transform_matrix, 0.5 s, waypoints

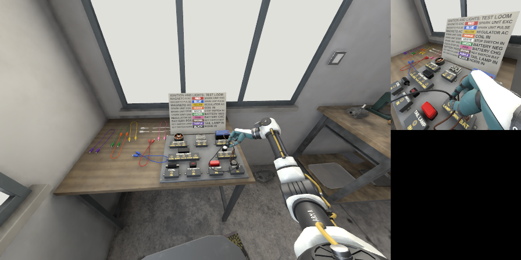R 545 -342 124, -14 67 -73, 98 19 -1, 0, tips 13 35 124, 16 55 126, 7 45 63, -10 43 56, -22 41 51. Base. Camera 92 -11 666, 74 -20 -64, -25 -97 1
matrix: -0.136 0.981 -0.135 0.545 0.713 0.191 0.674 -0.342 0.688 -0.005 -0.726 0.124; gripper: 0.000; thumb: 0.013 0.035 0.124; index: 0.016 0.055 0.126; middle: 0.007 0.045 0.063; ring: -0.010 0.043 0.056; little: -0.022 0.041 0.051
base: 0.000 0.000 0.000

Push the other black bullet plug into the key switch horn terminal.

matrix: -0.135 0.982 -0.136 0.543 0.710 0.191 0.678 -0.342 0.692 -0.005 -0.722 0.081; thumb: 0.018 0.062 0.113; index: 0.022 0.029 0.113; ring: -0.010 0.042 0.056; little: -0.021 0.041 0.052
